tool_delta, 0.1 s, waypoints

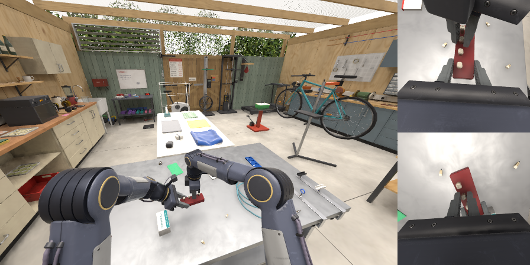R -23 572 475, -2 100 0, 8 0 -100, 13. L -67 593 451, 67 70 25, 34 0 -94, 40. Base. Camera 691, 0 43 90, 100 0 0

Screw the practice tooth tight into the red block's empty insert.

R500500500500501501495 L501500499500500500490
